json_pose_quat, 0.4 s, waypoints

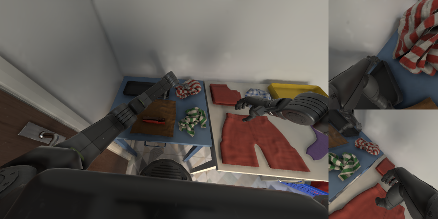R 384 -340 923, 0 0 -100, 98 17 0, 50, tips 15 14 124, 21 79 125, 4 79 125, -13 79 122, -27 82 110. L 628 45 788, 1 26 -97, -100 3 0, 96, tips 15 31 112, 21 -124 113, 4 -124 114, -13 -125 109, -29 -120 89. Base. Head 5 55. Camera 81 3 1377, 54 5 -84, 9 -100 -1
{"right": {"position": [0.384, -0.340, 0.923], "rotation": [0.000, -0.643, -0.766, 0.000], "gripper": 0.050, "thumb": [0.015, 0.014, 0.124], "index": [0.021, 0.079, 0.125], "middle": [0.004, 0.079, 0.125], "ring": [-0.013, 0.079, 0.122], "little": [-0.027, 0.082, 0.110]}, "left": {"position": [0.628, 0.045, 0.788], "rotation": [0.094, -0.691, 0.711, 0.091], "gripper": 0.096, "thumb": [0.015, 0.031, 0.112], "index": [0.021, -0.124, 0.113], "middle": [0.004, -0.124, 0.114], "ring": [-0.013, -0.125, 0.109], "little": [-0.029, -0.120, 0.089]}, "base": [0.000, 0.000, 0.000], "head": [0.087, 0.958]}

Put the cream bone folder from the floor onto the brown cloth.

{"right": {"ring": [-0.013, 0.080, 0.122]}, "left": {"position": [0.628, 0.045, 0.780], "rotation": [0.094, -0.691, 0.711, 0.090], "thumb": [0.015, 0.031, 0.111], "index": [0.021, -0.123, 0.113], "middle": [0.004, -0.124, 0.113], "little": [-0.029, -0.121, 0.088]}}
